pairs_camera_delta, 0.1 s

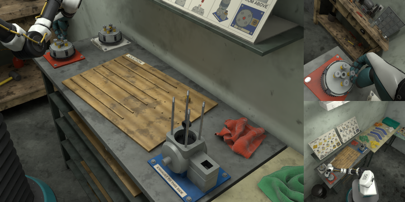R -428 -308 1477, 1 79 61, -77 -38 51, 10, tips 13 34 124, 24 59 125, 6 58 124, -10 40 63, -21 39 57. Base. Camera 759, 0 -79 -61

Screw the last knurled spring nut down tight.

position x=-2 y=-1 z=+0 rotation rx=+0.5 ry=+21.2 rz=+16.8 grip=-10 thumb thumb_x=+5 thumb_y=+18 thumb_z=-6 index index_x=-2 index_y=-8 index_z=-3 middle middle_x=+0 middle_y=-5 middle_z=-2 ring ring_x=+0 ring_y=+0 ring_z=-2 little little_x=+0 little_y=+1 little_z=-2 | base forward=+0 left=+0 turn_left=+0.0
